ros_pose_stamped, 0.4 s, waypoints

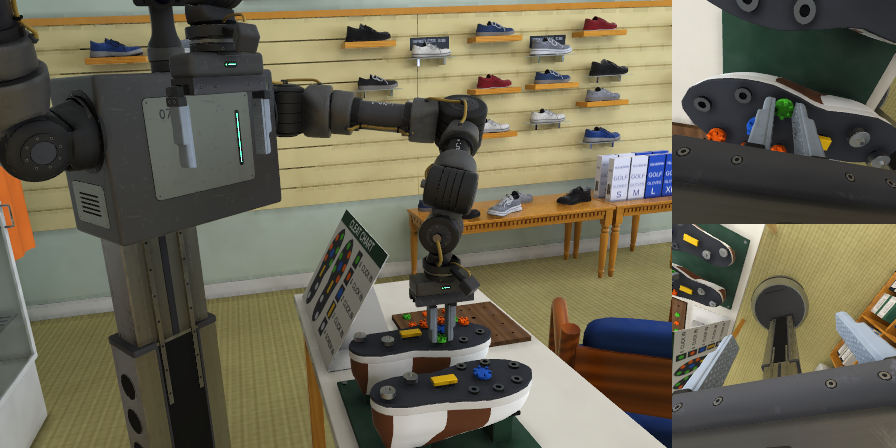R 366 -124 1356, 0 0 -100, 0 -100 0, 110. L 467 252 957, 0 0 -100, -63 -78 0, 21. Base. Camera 908 -529 1442, -64 72 -28, 76 65 -5
right_pose: {position: {x: 0.3656, y: -0.1244, z: 1.3555}, orientation: {x: -1.000, y: 0.000, z: 0.000, w: 0.000}}
right_gripper: {position: 0.1100}
left_pose: {position: {x: 0.4667, y: 0.2520, z: 0.9566}, orientation: {x: -0.942, y: 0.335, z: 0.001, w: 0.001}}
left_gripper: {position: 0.0207}
base: {forward: 0.0000, left: 0.0000, turn_left: 0.000}

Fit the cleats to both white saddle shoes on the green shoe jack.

right_pose: {position: {x: 0.3658, y: -0.1247, z: 1.3554}, orientation: {x: -1.000, y: 0.000, z: 0.000, w: 0.000}}
left_pose: {position: {x: 0.4668, y: 0.2519, z: 0.9455}, orientation: {x: -0.942, y: 0.335, z: 0.001, w: 0.001}}
left_gripper: {position: 0.0000}
